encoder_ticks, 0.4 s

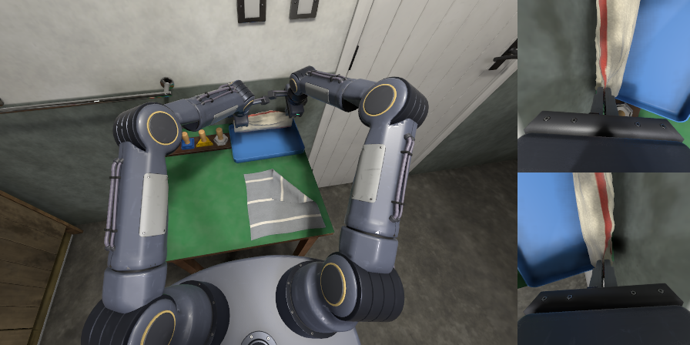R joints 9 53 16 64 -44 44 -72, 707 -234 104, 43 1 -90, 90 2 43, 2. L joints -20 68 12 56 -59 48 -34, 701 -35 103, 52 1 -85, -85 -3 -53, 2. Torso joints 498. Base. Camera 45 -12 699, 55 -8 -83, -15 -99 0
2153,2656,2227,2774,1550,2543,1231,2,1825,2817,2181,2683,1378,2589,1664,2,498,0,0,2048

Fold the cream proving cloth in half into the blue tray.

2160,2605,2171,2951,1504,2407,1321,5,1787,2778,2107,2861,1306,2484,1837,0,498,0,0,2048
